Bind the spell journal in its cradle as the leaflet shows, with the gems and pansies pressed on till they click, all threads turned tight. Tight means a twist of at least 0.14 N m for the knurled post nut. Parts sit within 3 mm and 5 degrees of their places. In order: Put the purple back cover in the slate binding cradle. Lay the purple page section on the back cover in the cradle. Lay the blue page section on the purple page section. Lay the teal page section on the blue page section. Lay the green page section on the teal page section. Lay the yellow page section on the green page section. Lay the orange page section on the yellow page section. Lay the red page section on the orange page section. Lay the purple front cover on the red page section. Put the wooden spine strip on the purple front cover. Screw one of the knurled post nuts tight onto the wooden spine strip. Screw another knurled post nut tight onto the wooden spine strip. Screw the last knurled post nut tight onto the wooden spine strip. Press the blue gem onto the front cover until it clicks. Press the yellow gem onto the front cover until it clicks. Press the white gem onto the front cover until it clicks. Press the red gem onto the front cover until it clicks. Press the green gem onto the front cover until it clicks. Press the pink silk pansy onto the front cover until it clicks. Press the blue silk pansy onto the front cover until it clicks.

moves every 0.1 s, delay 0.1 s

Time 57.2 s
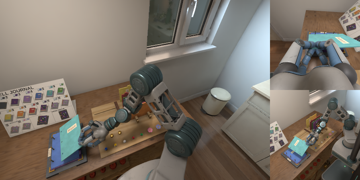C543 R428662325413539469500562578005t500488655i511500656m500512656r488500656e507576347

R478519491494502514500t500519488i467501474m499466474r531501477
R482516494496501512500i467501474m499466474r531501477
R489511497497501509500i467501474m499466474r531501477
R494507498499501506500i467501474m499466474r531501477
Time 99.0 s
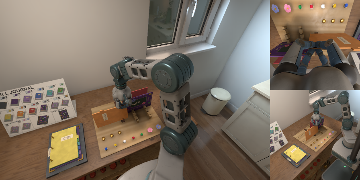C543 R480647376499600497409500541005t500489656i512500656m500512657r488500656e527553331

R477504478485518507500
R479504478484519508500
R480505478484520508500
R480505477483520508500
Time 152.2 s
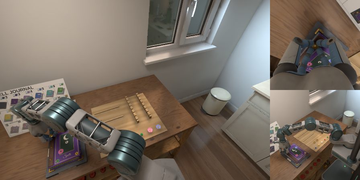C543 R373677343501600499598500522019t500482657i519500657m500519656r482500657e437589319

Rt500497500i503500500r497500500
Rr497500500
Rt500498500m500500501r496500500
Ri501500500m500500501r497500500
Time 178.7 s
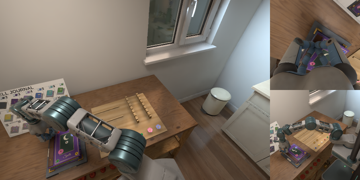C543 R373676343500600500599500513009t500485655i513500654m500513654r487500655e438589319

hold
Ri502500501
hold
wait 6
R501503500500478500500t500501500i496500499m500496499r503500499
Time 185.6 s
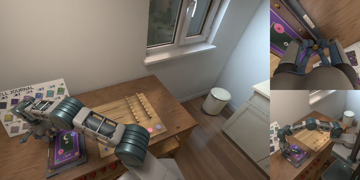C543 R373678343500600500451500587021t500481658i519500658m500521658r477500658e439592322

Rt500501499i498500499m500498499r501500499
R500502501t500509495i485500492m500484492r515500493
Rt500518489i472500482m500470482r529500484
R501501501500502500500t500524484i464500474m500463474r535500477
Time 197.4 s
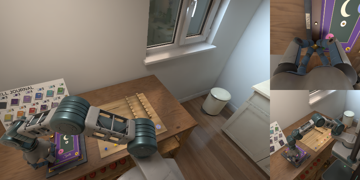C543 R387677311499600500593500463018t500482657i519500657m500519657r483500657e452579311

R500501501500548500500
R500501501500560499500
R501500501500562499500e499501500
R501500501500562500500
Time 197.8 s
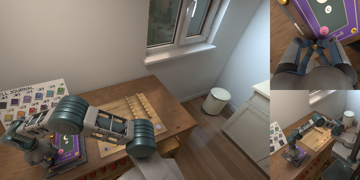C543 R387677311500600500551500414018t500482657i519500657m500519657r483500657e451579311

R501501501500563500500
R501501501500563500500
R501500500500563500500
R501500500500562500500
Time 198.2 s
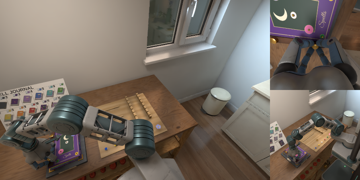C543 R387677311500600500455500411018t500482657i519500657m500519657r483500657e451577310

R501501500499562500500
R501501500499563500500
R501500500500563499500
R501500500500562499500
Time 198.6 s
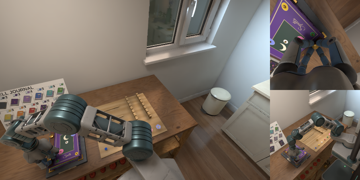C543 R387677311500600500405500469018t500482657i519500657m500519657r483500657e450576310

R501501500500562500500
R501500500500563500500
R501500500500563500500e500499500
R501501500500562500500
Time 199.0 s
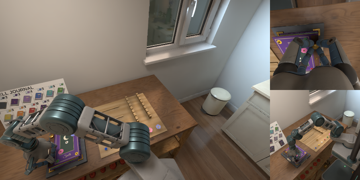C543 R387677311501600500423500564018t500482657i519500657m500519657r483500657e449575309

R501500500500562501500
R500500499500563500500m501493497r506500497
R500500499500563500500
R500500500500562500500
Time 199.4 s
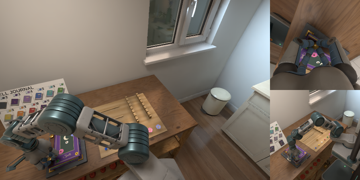C543 R387677311500600500491500600018t500482657i519500657m500519657r483500657e449574308

R500500500500562501500
R500500500500563500500
R500500500500560500500t500503498i494500497m501495498r505500498
R500501500500547500500t500501499i498500499m500498499r502500499
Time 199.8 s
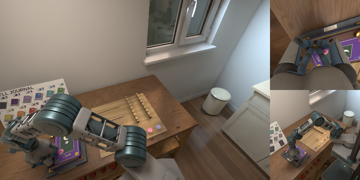C543 R387677311500600500578500562018t500482657i519500657m500519657r483500657e447572306

R500500500500532500500t500499500i501500500m500501500r499500500
R500500500500516500500t500497500i503500500m500504500r497500500
Rt500496500i504500500m500504500r496500500
Rt500497500
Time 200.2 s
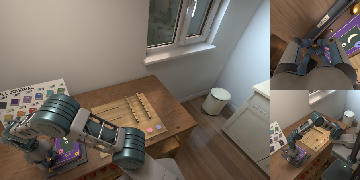C543 R387677311500600500593500537022t500480657i521500657m500521657r481500657e447571305

R500500500500500500500i501500500m500502500r497500500
Rt500499500r498500500
Rr498500500
R500499500500486500500
R500498500500463500500i501500500
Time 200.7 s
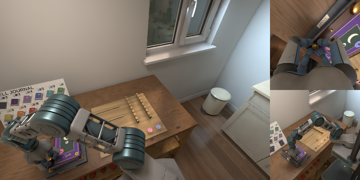C543 R387677311500600500593500538028t500477657i523500657m500523657r477500657e447572305

R500498501500445500500
R500498501500439500500
R501499500500438500500
R501500500500437500500
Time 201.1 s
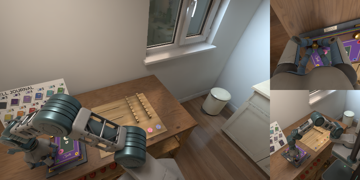C543 R387676311500600500550500586028t500477657i524500657m500523657r476500657e447572306

R500500500500437500500e505507506
R500500500500437500500
R500500501499438500500
R500500500499438500500
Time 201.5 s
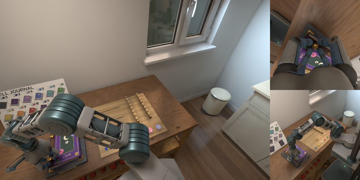C543 R387676311500600500453500589028t500477657i524500657m500523657r476500657e449575309

R500500500500438500500
R500500500500438500500
R500500499500437500500
R500500500500437500500
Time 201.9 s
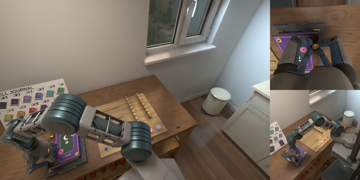C543 R387676311500600500405500530028t500477657i524500657m500523657r476500657e449575309

R501500501500438500500
R500500500500438500500
R500500500500438500500
R500499500500437500500
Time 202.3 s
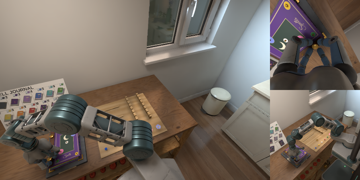C543 R387676311500600500417500444028t500477657i524500657m500523657r476500657e450577310

R500499500500437500500
R500500500500438500500
R500501500500438501500
R500500500500438501500
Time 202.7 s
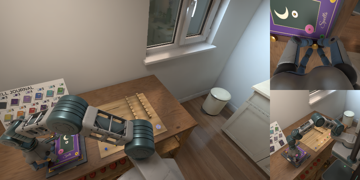C543 R387676311501600500492500400028t500477657i524500657m500523657r476500657e451578310

R501500500501438500500
R501500500501437500500
R500500499500445500500t500504500i496500500m500495500r505500500
R500500500500460500500
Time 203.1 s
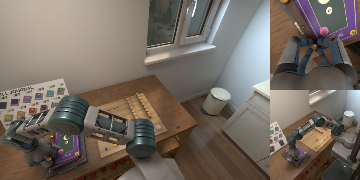C543 R387677311500600501573500431028t500477657i524500657m500523657r476500657e451579311

R500501500500477500500i496500500m500495500e502503501
R500501500500490500500t500504500i496500500m500495500r505500500
Rt500499500i496500500m500497500r505500500
Ri496500500m500500499r500500499
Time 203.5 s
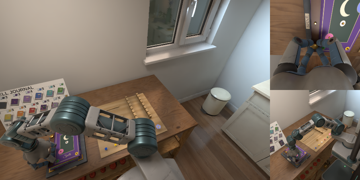C543 R387677311500600500594500465019t500480657i520500657m500519658r481500658e452580311

Rt500502499i497500499m500495498r504500498
R500500501500505500500t500506498i493500496m500491496r508500496
R500500500500525500500t500505499i495500497m500493497r506500497
R500500500500548500500t500503499
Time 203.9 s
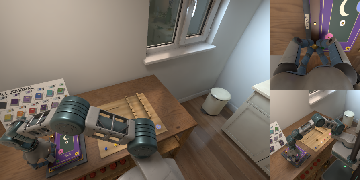C543 R387677311500600500588500452018t500481657i518500657m500518658r482500657e452579311

R500500500500560501500t500503499r506500497
R500500500500562500500t500504498i495500497m500493496r507500497
R500500500500562500500i494500497m500492496r508500497
R500500500500563500500t500505498e499501500
